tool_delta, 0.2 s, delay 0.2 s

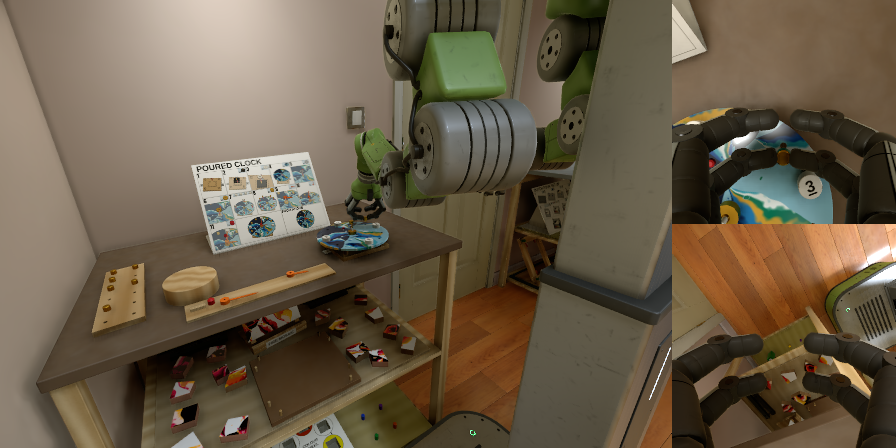R 508 286 1004, 0 100 0, 1 0 -100, 30, tips 18 -23 131, 18 23 131, -18 23 131, -18 -23 131. L 73 309 916, -6 90 43, 99 0 13, 7, tips 19 12 131, 18 -12 131, -18 -12 131, -18 12 131. Base. Camera 1211, -2 34 94, 100 5 0

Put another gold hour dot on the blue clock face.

R500500500500500500500t500500500i500500500m500500500r500500500 L499500511500500500501t500500500i500500500m500506498r500494497 B500500500
